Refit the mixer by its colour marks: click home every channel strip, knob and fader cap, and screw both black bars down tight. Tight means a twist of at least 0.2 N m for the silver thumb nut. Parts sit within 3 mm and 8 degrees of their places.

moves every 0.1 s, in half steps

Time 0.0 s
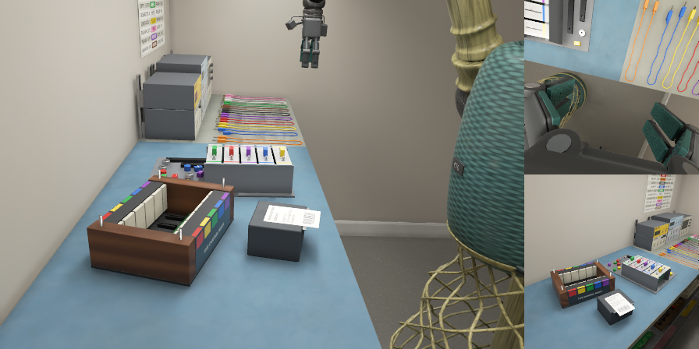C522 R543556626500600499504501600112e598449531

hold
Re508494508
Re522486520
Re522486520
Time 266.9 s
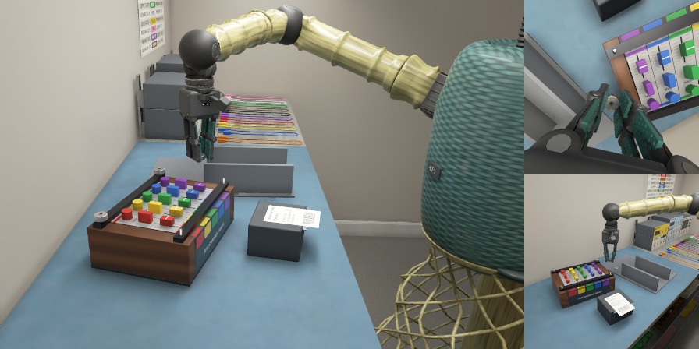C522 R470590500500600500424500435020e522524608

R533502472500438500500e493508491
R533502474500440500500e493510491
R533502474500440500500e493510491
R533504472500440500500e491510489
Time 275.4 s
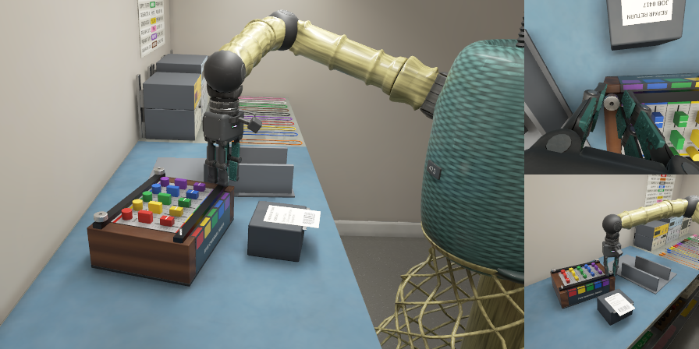C522 R484599488500600500454500411028e518528602

R502498500500396502500
R500500498500396502500e497520504
R500500498500394500500e494524503
R500502500500394500500
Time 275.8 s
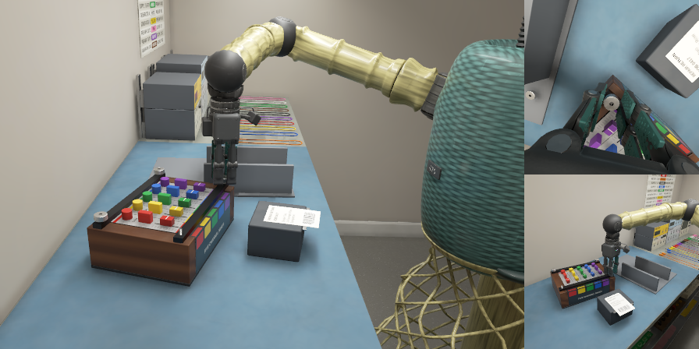C522 R484598488500600500520500402028e517532603

R500500500500392500500e496520503
R502500498500394500500
R500500498500398502500e496520503
R500498500500430502500
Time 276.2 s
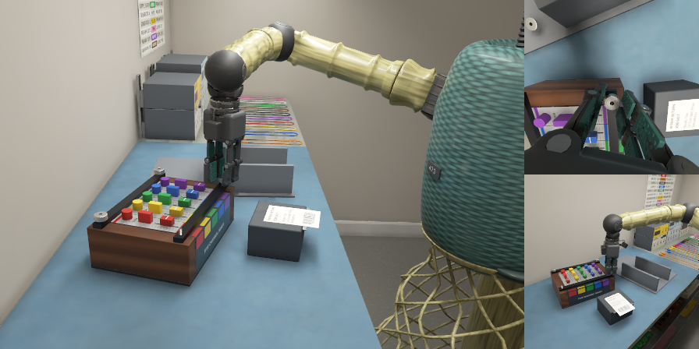C522 R484598488499600500587501451028e517536604

R502500500500472500500
hold
hold
R500500500500544500472e502492498
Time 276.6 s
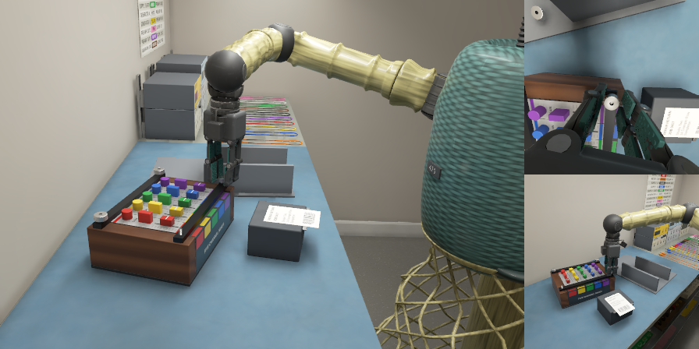C522 R484599488500600500588500453028e517537604

R500500500500588500500e502488498
R500500500500604500500
R500500500500606500500e503480496
R500500500500606498500e503482496
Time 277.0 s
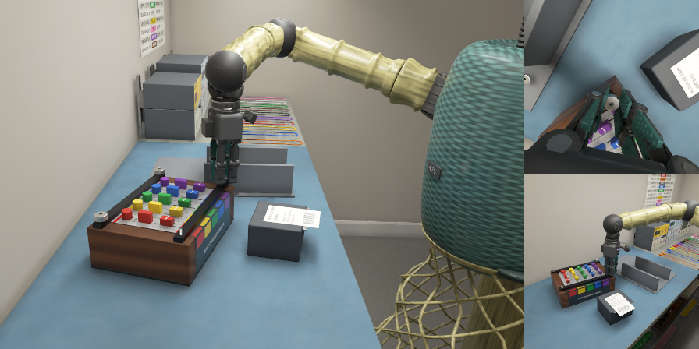C522 R484599488499600500530500405020e517533603

R500500500500606498500e503482496
R500500500500606500500e503480496
R500500500500606500500e503480496
R500500500500606500500e503480496
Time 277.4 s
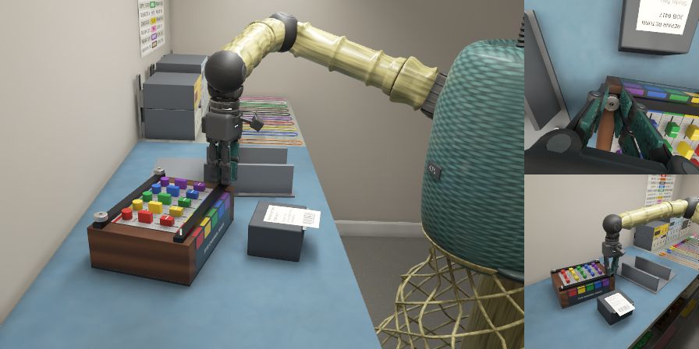C522 R484599488500600500462500407020e518529602

R500500500500606500500
R500500500500606498500e505478495
R500500500500606498500
R500500500500606500500e505478495
